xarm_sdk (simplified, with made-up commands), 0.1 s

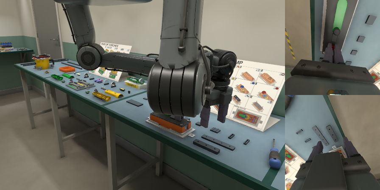R 270 -239 921, 0 1 -100, -95 31 0, 70. L 312 -72 867, -1 0 -100, 100 0 -1, 9. Base. Camera -362 -514 1245, 67 66 -34, 70 -71 0
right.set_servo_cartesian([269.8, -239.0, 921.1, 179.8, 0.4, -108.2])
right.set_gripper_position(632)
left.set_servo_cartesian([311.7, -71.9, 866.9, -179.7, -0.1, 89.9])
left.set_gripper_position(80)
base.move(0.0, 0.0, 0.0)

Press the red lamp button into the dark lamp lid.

left.set_servo_cartesian([311.7, -71.9, 864.9, -179.7, -0.1, 89.9])
left.set_gripper_position(1)
